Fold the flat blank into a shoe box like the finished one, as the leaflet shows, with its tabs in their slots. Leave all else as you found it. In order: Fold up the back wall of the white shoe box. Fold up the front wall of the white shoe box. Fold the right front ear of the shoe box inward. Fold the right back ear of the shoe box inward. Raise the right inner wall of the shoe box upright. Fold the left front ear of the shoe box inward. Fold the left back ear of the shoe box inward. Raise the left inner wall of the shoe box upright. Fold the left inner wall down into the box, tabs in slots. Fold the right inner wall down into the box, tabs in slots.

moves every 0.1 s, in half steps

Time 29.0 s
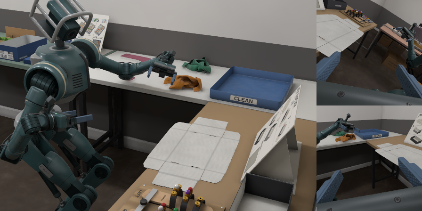C524 R430676619574512566567481428110e353722623 L505675726483521404404474512110e457696814

hold
R500496500 L500496500
R500484500e500484500 L500484500e500484500
R500466500e500466500 L500466500e500466500
R500454500e500456498 L500454500e500456500
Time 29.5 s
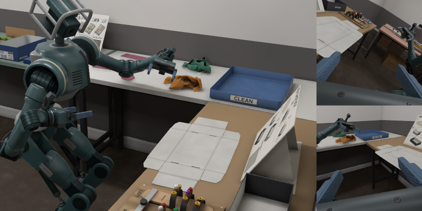C524 R430670619574512566567481428110e354718622 L505670726483521404404474512110e457692814

R500446500e500454492 L500448500e504452500
R500454500e500458496 L500454500e502458500
R500458500e500460500 L500458500e500460500
R500462500e500462502 L500462500e500462500
R500464500e500462502 L500464500e498462500
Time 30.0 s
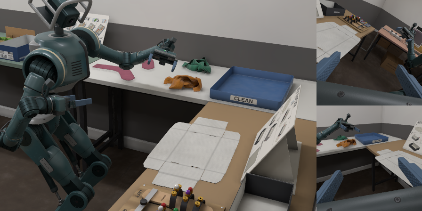C524 R430658619574512566567481428110e354706621 L505657726483521404404474512110e458680814

R500464500e500462502 L500464500e498462500
R500468500e500462506 L500468500e498462500
R500480500e500472510 L500480500e496472500
hold
hold
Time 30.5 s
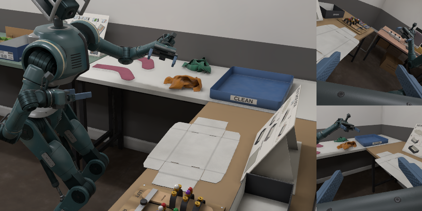C524 R430653620574512566567481428110e353699623 L505652726482521404404474512110e457673814

hold
hold
hold
B503499499
R500500500 B510495497
B521490493
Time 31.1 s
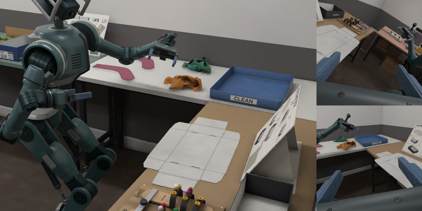C524 R431652619575512566566480428110e355699622 L507652725482521404404475512110e459673813

B532485489
B541481486
B549477483
B554474481
B557473480
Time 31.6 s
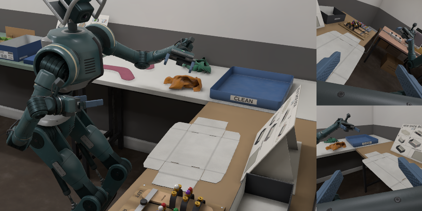C524 R446652600578512561562481424110e370699608 L528652702477521405405474518110e485673793

B557473481
B557472481
B553474481
B548477483
B540481486
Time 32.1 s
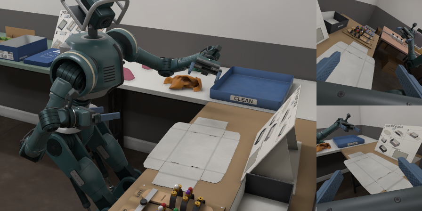C524 R464653575582512556557481420110e388699588 L553652670470521407406474524110e516673764

B531485489
B521490493
B511495496
hold
hold
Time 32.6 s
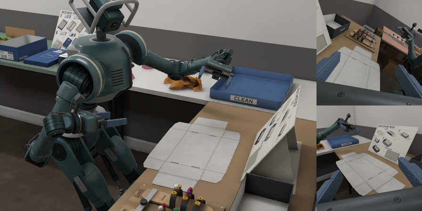C524 R469653566584512553555481419110e394699581 L561652659467521408407474527110e526673754

hold
hold
hold
hold
R524512511496496506500 L498510496508492502500
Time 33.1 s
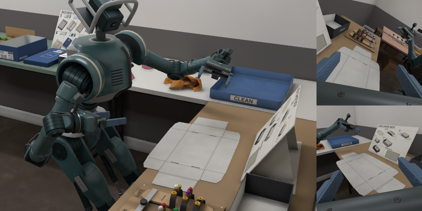C524 R469653567584512554555481419110e394699582 L560652660468522408407474526110e526673754

R549526522489492514500 L496522490516486505500
R565536529485490517500 L497530486522482507500
R575540531483488519500 L497534486526478507497
R579544533483488519500 L495536486528476507500
R577544533483488519500 L495536486528476507497
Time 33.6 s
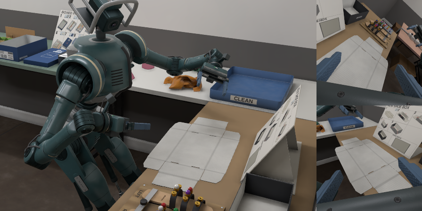C524 R488663575573533559567480428110e398695571 L559661656484541410407465500106e525669759

R577542533483488521500 L495536486528476507500
R577542531481488521500 L495536486528476507500
R577542531481488521500 L495536486528476509500
R575542529483490521500 L495536488528476509500
R575542529483490519500 L492536490528478509500
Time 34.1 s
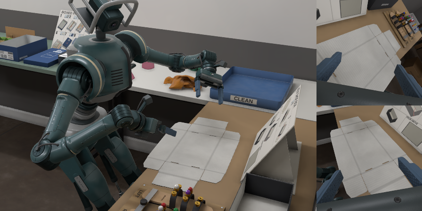C524 R509675585557556560579484441110e411682551 L558671652500563423413461469106e528664759

R575542529483490519500e598476462 L493536488528478507497
R575540529483490519500e611494485 L493536488528476507500
R577540531483488519500 L493536488528476509500
R577540533485488519500 L492536490528476509500
R575538535485490517500 L490538490528476507500
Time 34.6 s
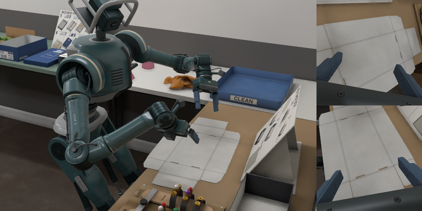C524 R530686594539574556587491452110e441680548 L556681649509582443426467441103e534663750

R574536539485492515500 L488538489528476507500
R574536539485492513500 L490538490528476507497
R574536541487492513500 L490538490528476509500
R572534541489492514500 L489538487526476509500
R572532543489492512500 L487542487526476507500
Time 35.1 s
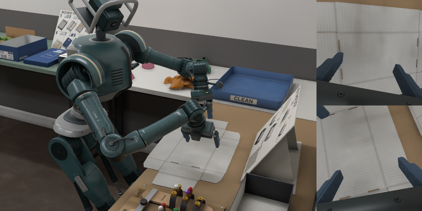C524 R550695606523584549592498461110e468678558 L553692646512594468445480419100e539663736

R572532543489494512500 L486542489528478507500
R572532543489494512500 L485542487528478507500
R570530541490494510500 L485542487526478507500
R561526535490494508500 L488536489522480507500
R547520528492496506500 L490528492518484507500
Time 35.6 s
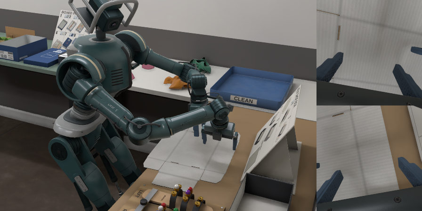C524 R568704617511590542594504467110e488670575 L549703642509599494463498407100e541665720

R525510515496498504500 L494516496510492502500
R508502504
hold
hold
R498520500 L500516502
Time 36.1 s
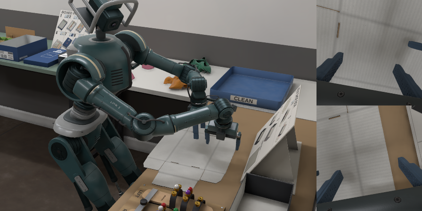C524 R570705618510591541594504467110e492667579 L549705642509600497465500406100e540665718

R498538500 L500532504
R498548500 L502542504
R498548500 L502544504
R498538500 L502538504
R500522500 L500530502
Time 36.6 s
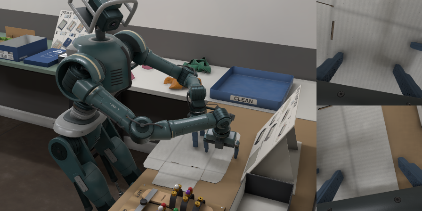C524 R569714619511590541594503467109e490671580 L549715643509600497465500406100e539669719

R500524498 L500524500
L502524500
hold
hold
R494516502 L502530500
R486508505e490516498 L504534498
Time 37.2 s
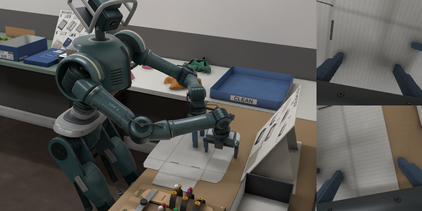C524 R569714619511590541594503467110e490671580 L549715643509600497465500406100e538670719

R480508509
R482508509
R486506507
R486504507
R490500508
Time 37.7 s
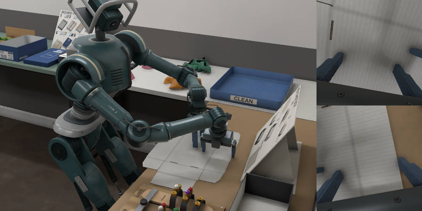C524 R567714619513591540594502466110e488674578 L549715643508600497465500406099e539670719

R492496508
R492490510
R490484510
R488478509
R485476511
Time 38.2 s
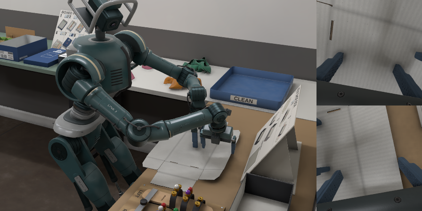C524 R566709619513591540594502466110e488673577 L549715643508600497465500406099e538670719

R483474511
R485478511
R502502500
R521528483
R516536459
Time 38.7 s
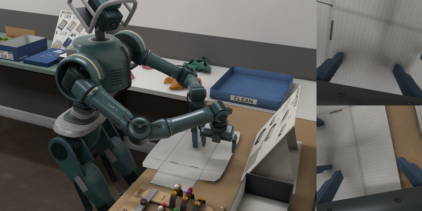C524 R567708617511591541594504467110e489671577 L549715643508600497465500406099e538670719

R498534448
R486528451
R487522467
R495514484
hold
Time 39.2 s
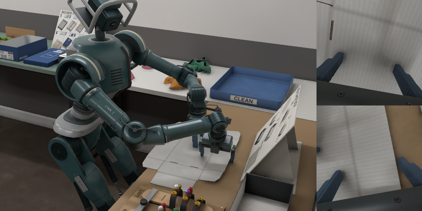C524 R564713608511591541594504467110e485673572 L549715643508600497465500406099e538670719

hold
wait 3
R506506498
hold
hold
hold
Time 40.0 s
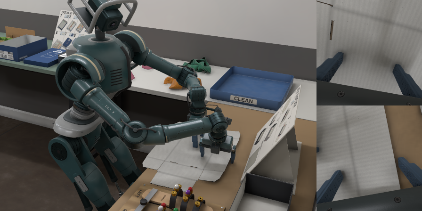C524 R564714608511591541594504467110e485673573 L549715643508600497465500406099e538670719

R498502500
R490502502500502500500
R488502501
R492502502
R492500502
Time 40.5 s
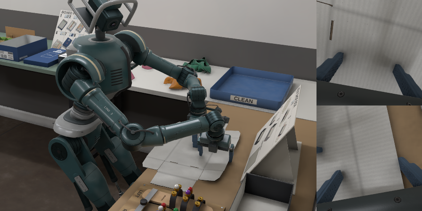C524 R563713609513591541594502465110e483674571 L549715643508600497465500406099e539670719

R490496502e498506502
R488486503502498506500
R486478505
R482472507502498508500
R478470509
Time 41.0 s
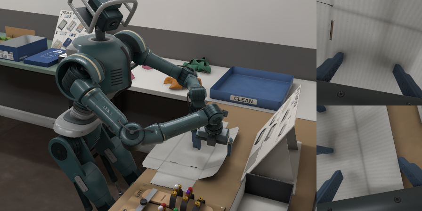C524 R560705610512591541594504466110e483673570 L549715643508600497465500407099e539669719

R474472511502498506500
R469472513504498506500
R463474514504498508500
R457478518502496508500
R451490520
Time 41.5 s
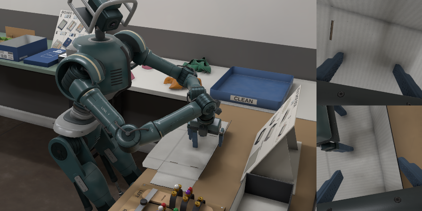C524 R550697613509591541594506467110e480673566 L549715643508600497465500407099e538670719

R445502524502498504500
R445510524
R451514522e470528495
R457522518
R467526515
